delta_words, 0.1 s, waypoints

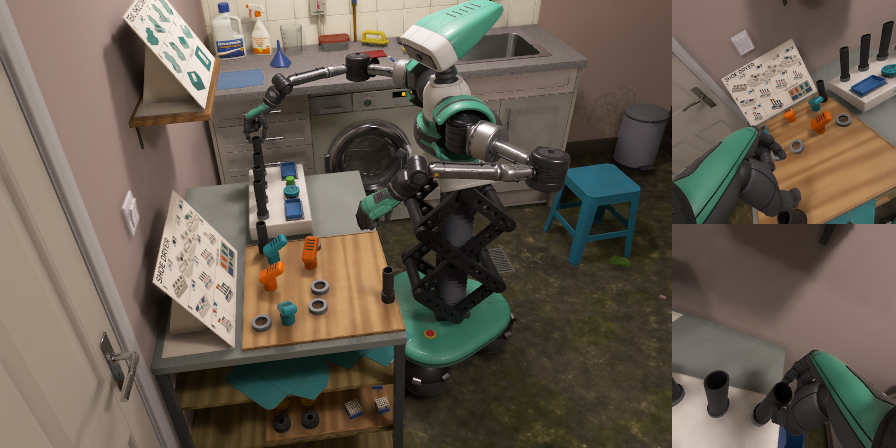R -342 911 1820, -3 97 -24, -100 -1 9, 15, tips 16 26 124, 15 68 125, 6 44 67, -10 41 59, -21 41 54. L 52 887 1226, -3 98 20, 99 0 12, 29, tips 15 -16 125, 15 -77 126, 7 -44 74, -10 -41 66, -21 -39 59. Base. Camera 1118, -3 58 81, 100 6 0

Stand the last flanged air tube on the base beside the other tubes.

R down 6 tipnear 1 close 14t499505499i500495499m500500500r500500500l501500500 L right 0 open 1t499501500m500500500r500500500l500500499 B501500500
